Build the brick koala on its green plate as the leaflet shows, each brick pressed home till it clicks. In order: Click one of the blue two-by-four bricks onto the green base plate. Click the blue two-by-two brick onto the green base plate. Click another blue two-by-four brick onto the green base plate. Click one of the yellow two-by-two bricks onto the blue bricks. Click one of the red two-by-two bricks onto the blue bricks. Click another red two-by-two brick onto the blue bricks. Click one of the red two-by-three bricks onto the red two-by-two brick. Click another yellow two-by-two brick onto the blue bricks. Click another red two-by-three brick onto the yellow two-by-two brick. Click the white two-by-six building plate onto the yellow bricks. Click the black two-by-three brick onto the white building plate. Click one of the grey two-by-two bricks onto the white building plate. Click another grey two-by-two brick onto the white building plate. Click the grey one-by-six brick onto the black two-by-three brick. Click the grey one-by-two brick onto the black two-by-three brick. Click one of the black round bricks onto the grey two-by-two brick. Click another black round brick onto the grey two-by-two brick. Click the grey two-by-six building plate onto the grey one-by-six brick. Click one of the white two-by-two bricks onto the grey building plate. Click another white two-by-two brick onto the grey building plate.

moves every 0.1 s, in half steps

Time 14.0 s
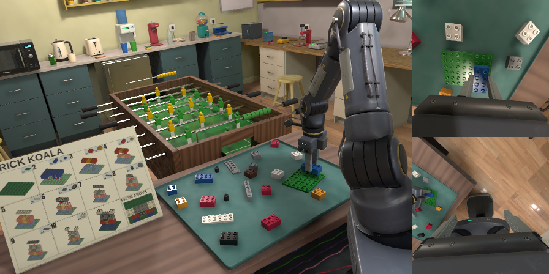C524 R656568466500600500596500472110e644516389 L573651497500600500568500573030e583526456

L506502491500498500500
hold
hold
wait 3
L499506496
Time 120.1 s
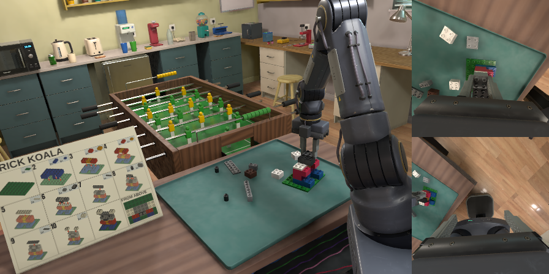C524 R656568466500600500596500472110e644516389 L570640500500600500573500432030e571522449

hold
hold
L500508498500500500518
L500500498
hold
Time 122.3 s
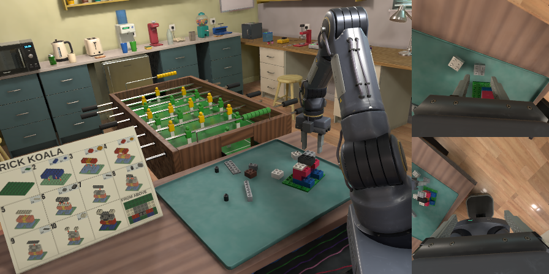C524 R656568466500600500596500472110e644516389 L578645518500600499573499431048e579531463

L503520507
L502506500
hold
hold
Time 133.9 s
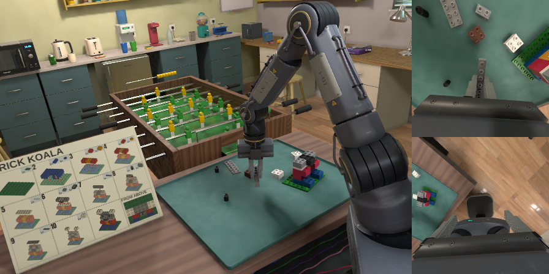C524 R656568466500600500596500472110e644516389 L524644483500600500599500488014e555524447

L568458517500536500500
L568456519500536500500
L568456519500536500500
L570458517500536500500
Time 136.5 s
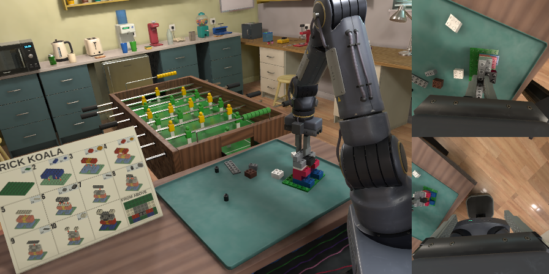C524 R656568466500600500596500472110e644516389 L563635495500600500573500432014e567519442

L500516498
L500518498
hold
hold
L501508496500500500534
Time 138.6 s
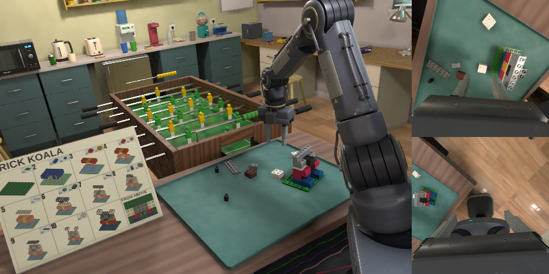C524 R656568467500600500596500472110e644516389 L541629508501600500581499441048e562522447

L421536544502484500500
L430552538502484500500
L442566530502484500500e487556567
L454572525500486502500
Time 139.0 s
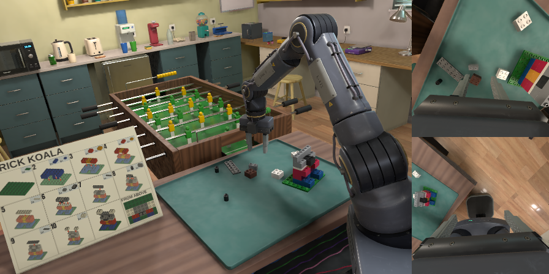C524 R656568466500600500596500472110e645516389 L527641515501600500587499451048e559532461

L470560516502492502500
L482542508502496500500
L491520502
hold
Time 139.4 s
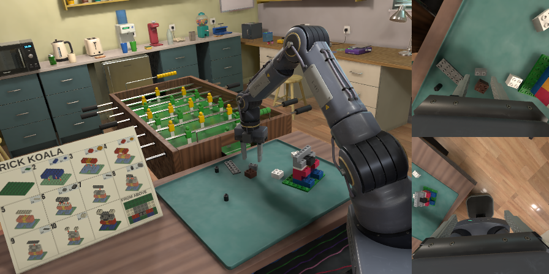C524 R656568466500600500596500472110e645516389 L523649518500600500589500454048e557539467

hold
hold
hold
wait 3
L500516498500496500500
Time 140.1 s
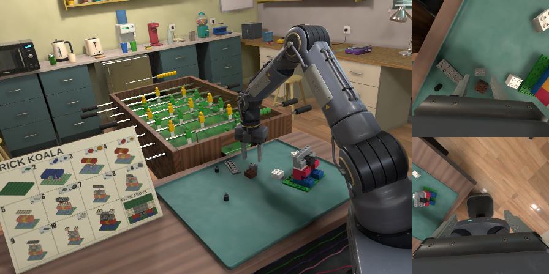C524 R656568466500600500596500472110e645516389 L524648518500600500589500453048e557539467

L500534498500494500500
L502542498500494500500
L503538497
L501522496
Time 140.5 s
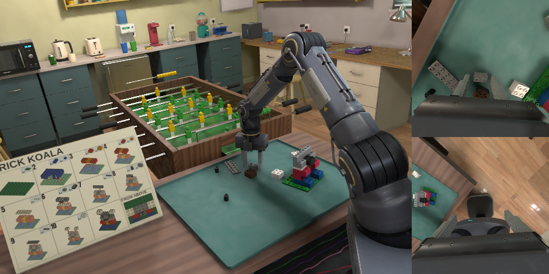C524 R656568467500600500596500472110e644516389 L524657518500600500590500457048e556543471

hold
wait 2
L502498498500500500460
L500498498500500500460
L500498498500500500460
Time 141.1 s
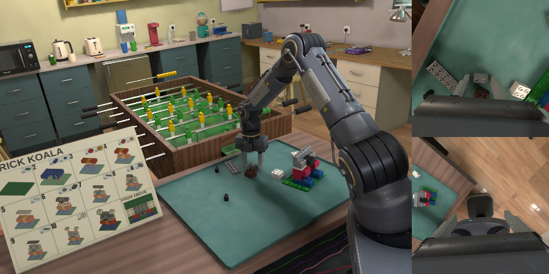C524 R656568466500600500596500472110e645516389 L524657518500600500590500457048e556544471

L501498496500500502460
L502498498500500502469
L502498498500500500500
hold
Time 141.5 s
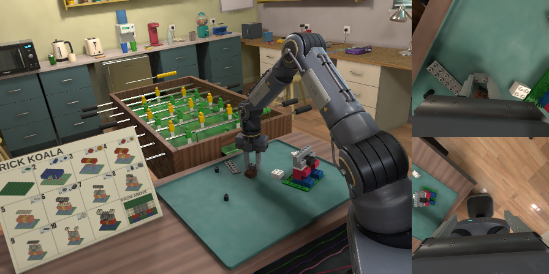C524 R656568466500600500596500472110e645516389 L524657518500600500590500457030e556544471

hold
hold
hold
L503476497
L508452493500496500500
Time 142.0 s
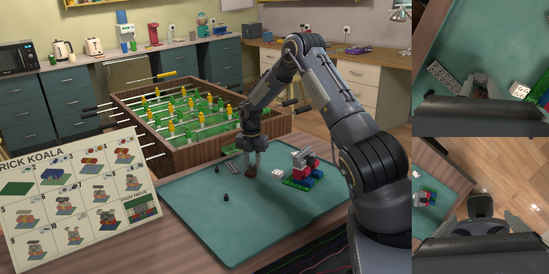C524 R656569467500600500596500472110e645516389 L524656518500600500590500457030e556543471

L524438483500484500500
L539442474500472500500
L545450471500466500500
L542460475500462500500
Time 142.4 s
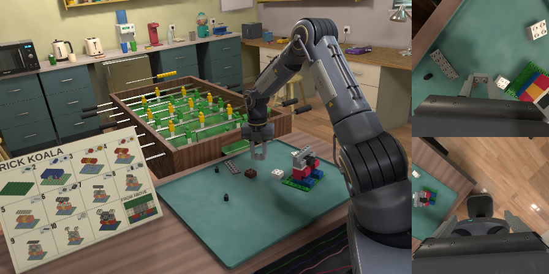C524 R656568466500600500596500472110e645516389 L530645514500600500596500473030e561534463

L541464474500460500500
L541464474500462500500
L539464474500462500500e535474473
L540464476500462500500
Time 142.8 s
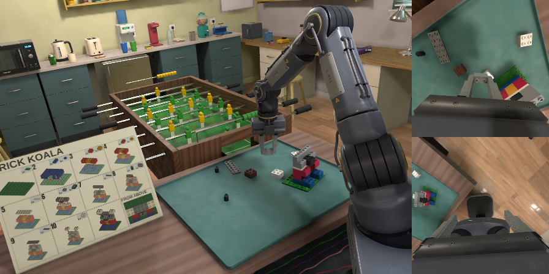C524 R656568466500600500596500472110e644516389 L538638509500600500600500500030e568527457

L540464476500462500500
L538464476498462500500
L541464474498460500500
L541464474500462500500
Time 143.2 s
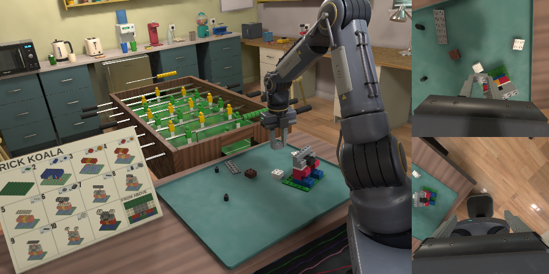C524 R656568466500600500596500472110e644516389 L545631505500600500597500525030e574522450

L541468472500462500500
L543470473500462500500
L545478471500462500500
L547486471500462500500
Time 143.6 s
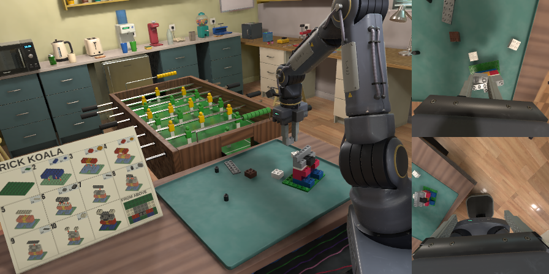C524 R656568466500600500596500472110e644516389 L554625499500600500586500550030e578518441

L550498468500462500500
L552508468500466500500e541494482
L545516471500476500500
L536520477498486500500
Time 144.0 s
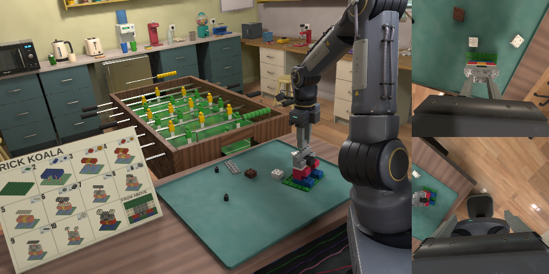C524 R656568466500600500596500472110e644516389 L565626493500600500570500572030e586516437

L519514486500494500500
hold
hold
hold
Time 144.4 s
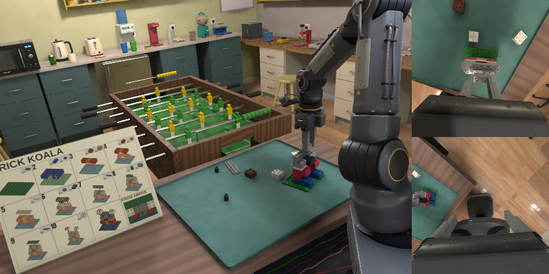C524 R656568466500600500596500472110e644516389 L567628491500600500568500573030e587516437

hold
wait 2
L501510496
L501522496
L500528498
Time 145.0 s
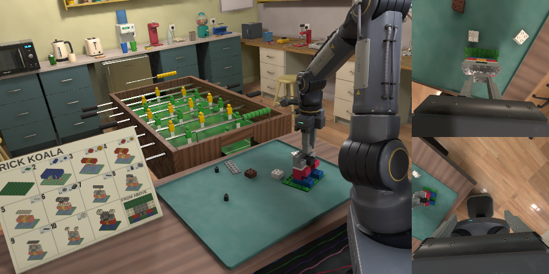C524 R656568466500600500596500472110e644516389 L567630491500600500568500573030e587517439

L498522502500500500500
L500514500
L500506500
L500502498
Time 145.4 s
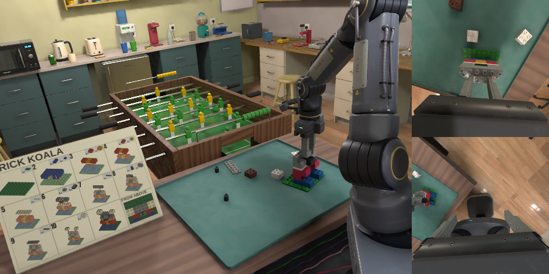C524 R656568466500600500596500472110e644516389 L567634492500600500568500573030e588518442

L500502498
L501506496
L500510498
L500512498
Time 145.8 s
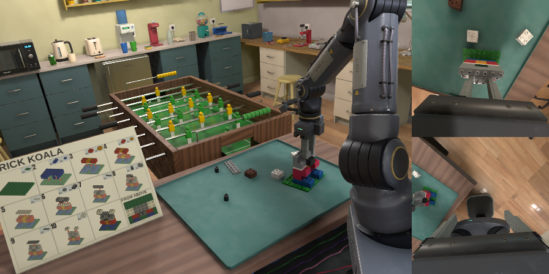C524 R656568466500600500596500472110e644516389 L567635492500600500568500573030e588519443

L500510498
L500512498
hold
hold
L500506498500500500510
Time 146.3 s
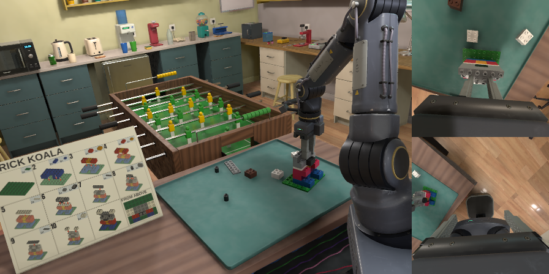C524 R656569466500600500596500472110e644516389 L567635492500600500568500573030e587519443

L501500496
hold
L500498498
hold
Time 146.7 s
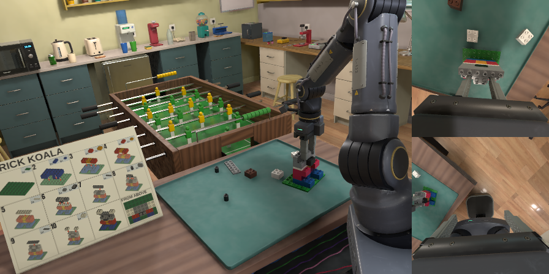C524 R656569467500600500596500472110e644516389 L567635492500600500568500573040e587519443

hold
hold
hold
L502482498
L498464500
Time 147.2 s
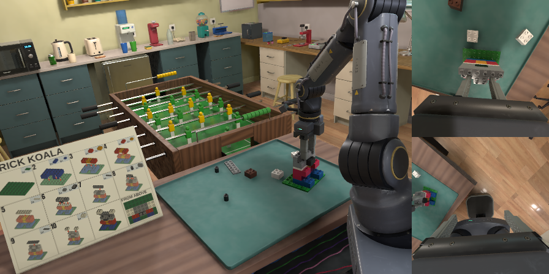C524 R656568467500600500596500472110e644516389 L567634492500600500568500573040e587518442

L483454504500502500500
L461456512500508500500
L436478523500518500500
L415504531500528500500
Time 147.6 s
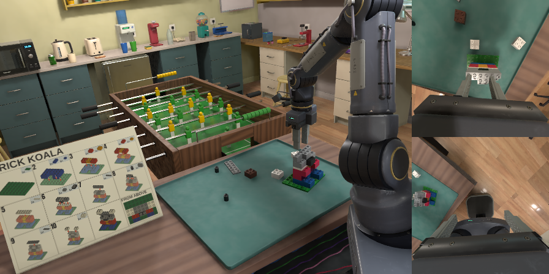C524 R656568466500600500596500472110e644516389 L559626495500600500573500569040e582517439

L409518533500534502500
L411518532500538502500
L416516529500538500500
L414518530500538500500e459532548
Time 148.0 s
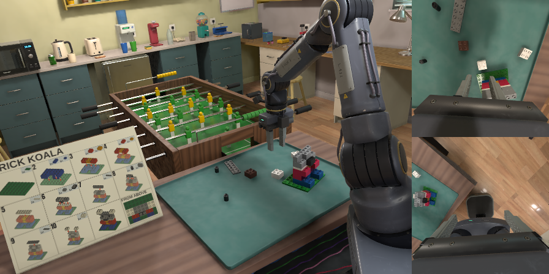C524 R656568466500600500596500472110e644516389 L541630502500600499588500548040e572522450

L414518530502538500500e459536546
L413518532502538500500
L414516530502538500500
L414516530500538500500
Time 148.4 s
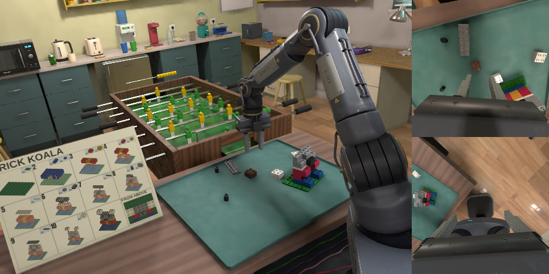C524 R656568466500600500596500472110e645516389 L522634509500600500598500522040e562530459

L415518531500538500500
L417520531502538500500
L418526529502538500500
L420530528502536500500
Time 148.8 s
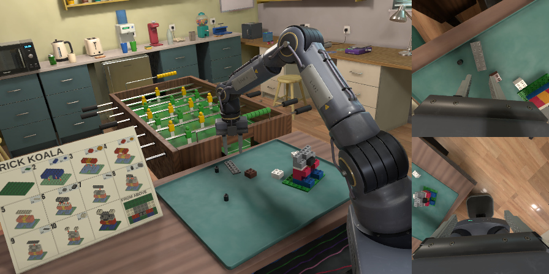C524 R656568466500600500596500472110e645516389 L504639516500600500600500495040e551541466

L427536525502530500500
L438536521502522500500
L458530515
L471522510500504502500
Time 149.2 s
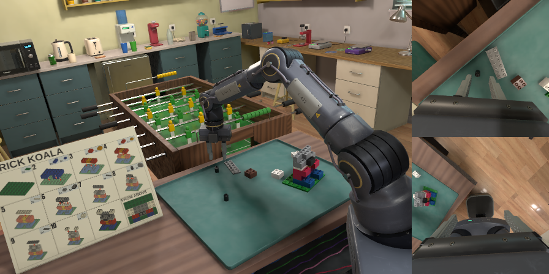C524 R656568467500600500596500472110e645516389 L492646520501600500598499479040e541553471

L487510505
hold
hold
hold
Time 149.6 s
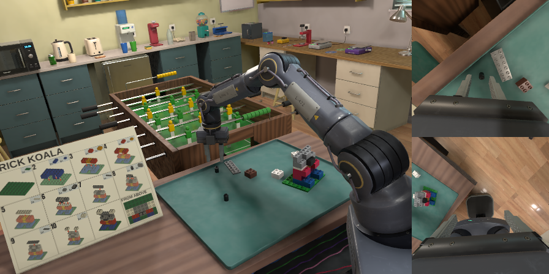C524 R656568466500600500596500472110e645516389 L489648521500600500598500478040e540556472

hold
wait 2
L503510495500500500475
L506522491
L506528491
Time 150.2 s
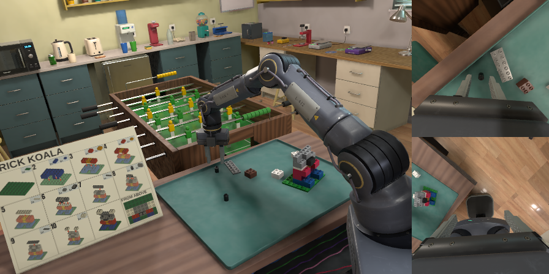C524 R656568466500600500596500472110e645516389 L490651521500600500598500478040e540556472

L503522495
L503512497502500500500e503508507
hold
hold
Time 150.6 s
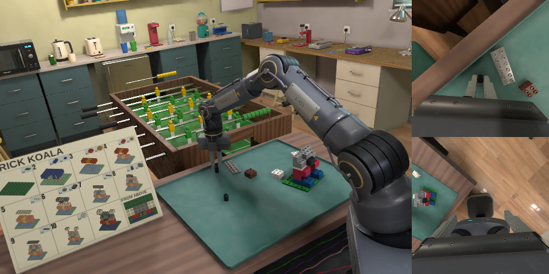C524 R656568466500600500596500472110e645516389 L490654520500600500598500478015e541557473

hold
hold
hold
L500498498500500500497
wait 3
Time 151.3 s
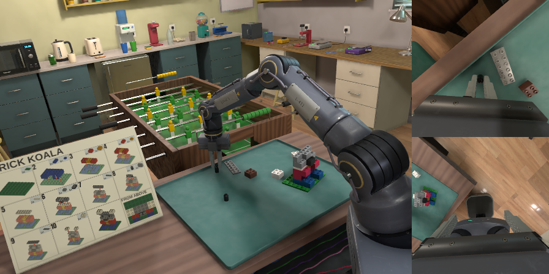C524 R656568466500600500596500472110e645516389 L490654520500600500598500478015e540558473

hold
L502498498500500500497
hold
L503498497500500500497
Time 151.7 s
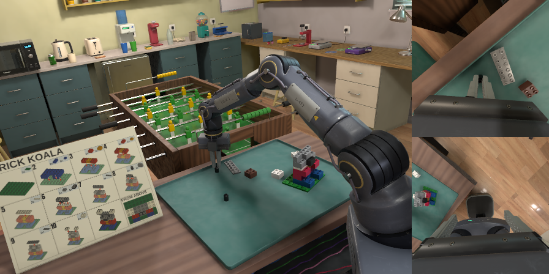C524 R656568466500600500596500472110e645516389 L490654520500600500598500478009e541558473

hold
hold
L500498498
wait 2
L503476497
